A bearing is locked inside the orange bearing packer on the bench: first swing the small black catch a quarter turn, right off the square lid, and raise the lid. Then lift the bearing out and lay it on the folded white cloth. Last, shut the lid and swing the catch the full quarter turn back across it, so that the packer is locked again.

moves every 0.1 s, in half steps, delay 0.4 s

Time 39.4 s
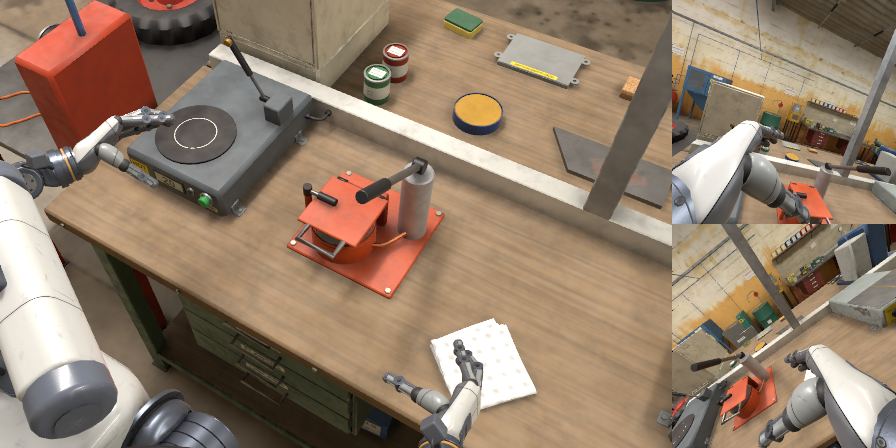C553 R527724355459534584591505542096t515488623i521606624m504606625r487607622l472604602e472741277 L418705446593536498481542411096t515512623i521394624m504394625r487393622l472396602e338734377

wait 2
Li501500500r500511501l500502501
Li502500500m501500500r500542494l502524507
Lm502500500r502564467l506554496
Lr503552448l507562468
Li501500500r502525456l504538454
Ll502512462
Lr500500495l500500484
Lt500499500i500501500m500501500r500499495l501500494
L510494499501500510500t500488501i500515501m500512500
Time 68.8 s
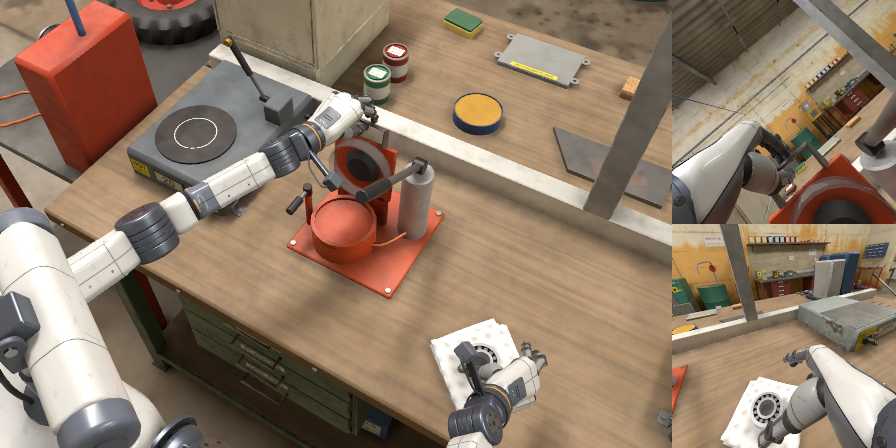C553 R562761375489574566596492525096t515487623i524605625m506606626r490540566l478539560e516707278 L508726484548567556449574456006t515463624i524444626m506442625r490460566l478461560e418714408

Lt501489496i499508498m500503498r500500498l500500498
Lt501483493i498511497m499504496r500500497l501500497
Lt501483494
Lr500500497l501499497
Lt500485495r500500497
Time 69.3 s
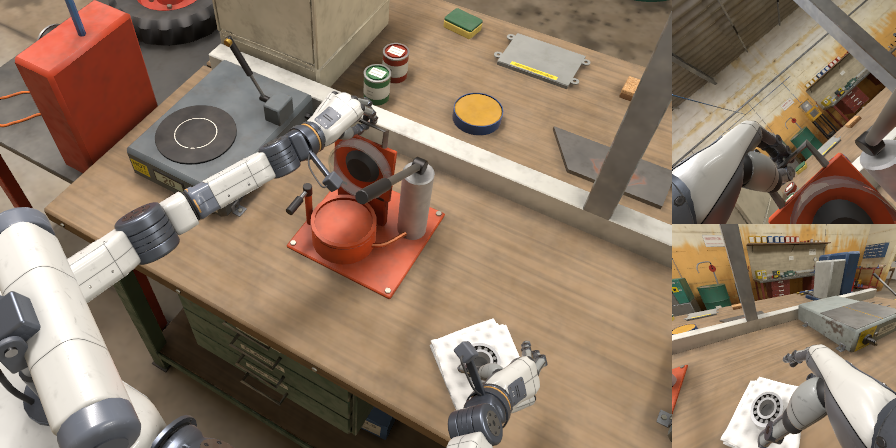C553 R562761375489574566596492525096t515487623i524605625m506606626r490540566l478539560e516707278 L508726484548567556449573456000t516461624i524447625m506448624r490460566l478461559e418714408

Ll500500498
Lr500500497l500500498
hold
Lr500499497l500499498
hold
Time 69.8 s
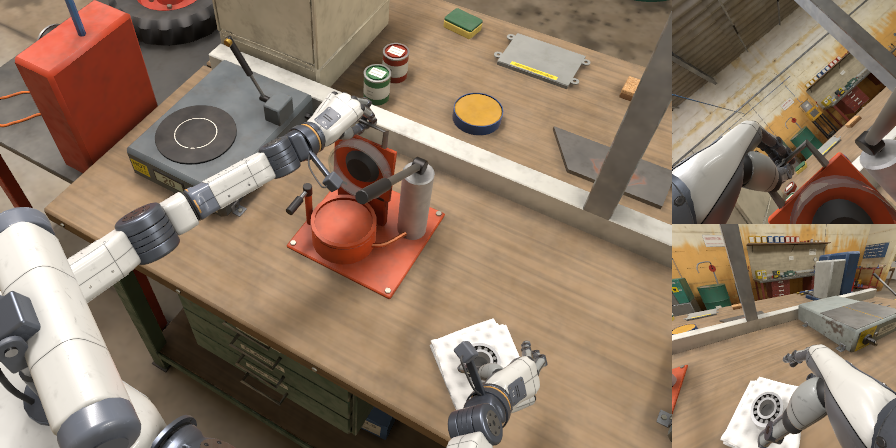C553 R562761375489574566596492525096t515487623i524605625m506606626r490540566l478539560e516707278 L508726484548567556449573456000t516459624i524447626m505451622r490460561l479460555e418714408

L500496496
L500494496r500499498l500499498
hold
hold
L493496481t501485494r499498499e470516519
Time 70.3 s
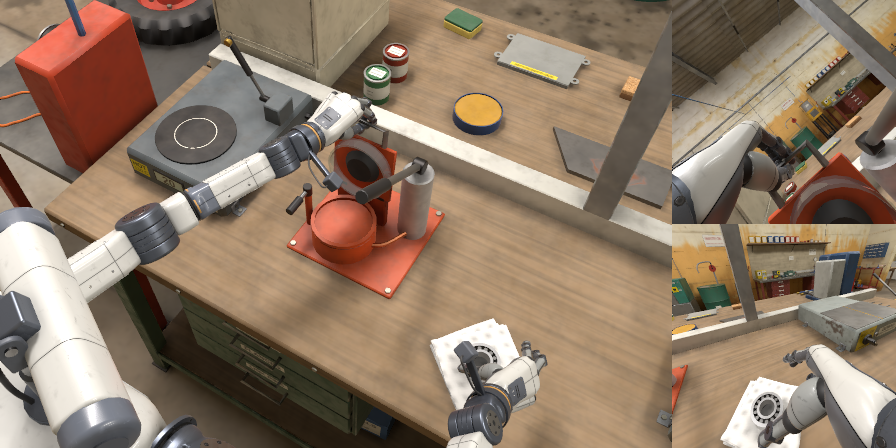C553 R562761375489574566596492525096t515487623i524605625m506606626r490540566l478539560e516707278 L508726484548567556449573456000t516460624i524447626m505451622r490459558l478459553e417714408

L481496465500500500500
L472498450497500501500
L466504437495500501500
L460512427495500501500
L457520425495500501500
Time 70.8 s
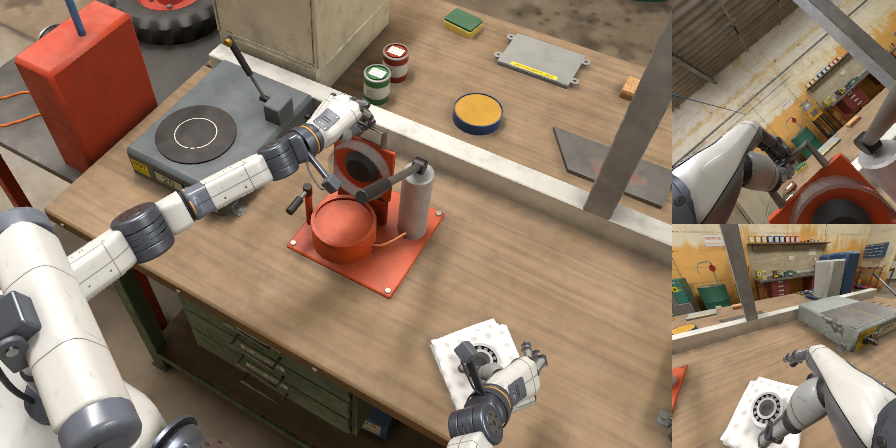C553 R562761375489574566596492525096t515487623i524605625m506606626r490540566l478539560e516707278 L506725481548567556449574456000t516460624i524448625m505451622r490457556l478458551e411718411

L457528425495498501500e448542501
L459536426496498502500
L461542429496498502500
L465550434496498502500
L466556440496498502500
